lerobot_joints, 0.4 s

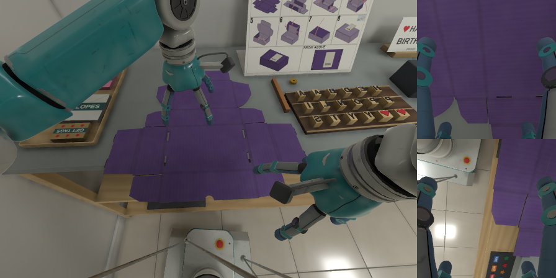R joints -2 21 -43 130 14 -105 81, 235 -144 899, 11 11 -99, 86 -51 4, 126, tips 0 -72 124, 73 0 123, 0 73 123, -73 0 123. L joints 33 2 -33 80 20 -100 89, 443 62 899, 7 -4 -100, -70 -72 -2, 126, tips 0 73 123, 73 0 123, 0 -73 123, -73 0 123. Torso joints 601. Base. Head 3 56. Camera 147 3 1184, 56 2 -83, 4 -100 0
{"right_j1.pos": -1.6, "right_j2.pos": 20.9, "right_j3.pos": -42.8, "right_j4.pos": 130.2, "right_j5.pos": 14.4, "right_j6.pos": -104.9, "right_j7.pos": 80.8, "right_grip.pos": 100, "right_thumb_x.pos": 0.0, "right_thumb_y.pos": -72.3, "right_thumb_z.pos": 123.6, "right_index_x.pos": 72.8, "right_index_y.pos": 0.0, "right_index_z.pos": 123.3, "right_middle_x.pos": 0.0, "right_middle_y.pos": 73.1, "right_middle_z.pos": 123.2, "right_ring_x.pos": -72.7, "right_ring_y.pos": 0.0, "right_ring_z.pos": 123.2, "left_j1.pos": 33.0, "left_j2.pos": 2.2, "left_j3.pos": -33.1, "left_j4.pos": 80.4, "left_j5.pos": 20.1, "left_j6.pos": -99.9, "left_j7.pos": 88.8, "left_grip.pos": 100, "left_thumb_x.pos": 0.0, "left_thumb_y.pos": 72.7, "left_thumb_z.pos": 123.2, "left_index_x.pos": 73.0, "left_index_y.pos": 0.0, "left_index_z.pos": 123.2, "left_middle_x.pos": 0.0, "left_middle_y.pos": -73.0, "left_middle_z.pos": 123.2, "left_ring_x.pos": -72.8, "left_ring_y.pos": 0.0, "left_ring_z.pos": 123.1, "t1.pos": 601.4, "forward.pos": 0.0, "left.pos": 0.0, "turn_left.pos": 0.0, "pan.pos": 2.5, "tilt.pos": 55.6}

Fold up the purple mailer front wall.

{"right_j1.pos": -8.5, "right_j2.pos": 17.0, "right_j3.pos": -49.5, "right_j4.pos": 131.0, "right_j5.pos": 4.6, "right_j6.pos": -112.1, "right_j7.pos": 90.2, "right_grip.pos": 100, "right_thumb_x.pos": 0.0, "right_thumb_y.pos": -72.5, "right_thumb_z.pos": 123.6, "right_index_x.pos": 73.1, "right_index_y.pos": 0.0, "right_index_z.pos": 123.0, "right_middle_x.pos": 0.0, "right_middle_y.pos": 73.0, "right_middle_z.pos": 123.2, "right_ring_x.pos": -72.6, "right_ring_y.pos": 0.0, "right_ring_z.pos": 123.3, "left_j1.pos": 36.4, "left_j2.pos": -1.9, "left_j3.pos": -32.1, "left_j4.pos": 72.9, "left_j5.pos": 19.0, "left_j6.pos": -101.4, "left_j7.pos": 93.2, "left_grip.pos": 100, "left_thumb_x.pos": 0.0, "left_thumb_y.pos": 73.1, "left_thumb_z.pos": 122.6, "left_index_x.pos": 73.0, "left_index_y.pos": 0.0, "left_index_z.pos": 123.3, "left_middle_x.pos": 0.0, "left_middle_y.pos": -72.9, "left_middle_z.pos": 123.3, "left_ring_x.pos": -72.9, "left_ring_y.pos": 0.0, "left_ring_z.pos": 122.7, "t1.pos": 601.4, "forward.pos": 0.0, "left.pos": 0.0, "turn_left.pos": 0.0, "pan.pos": 2.5, "tilt.pos": 55.6}
